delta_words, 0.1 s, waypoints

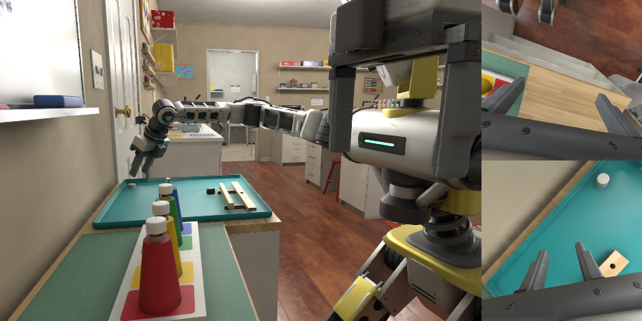R -313 199 918, -46 87 19, 41 2 91, 42. L 122 35 257, 0 100 0, 31 0 -95, 110. Base. Camera 304, 0 18 98, 100 0 0

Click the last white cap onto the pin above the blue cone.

R left 43 down 27 away 85 tipaway 3 ccw 3 tipleft 6 open 1 L left 1 down 1 B500500500
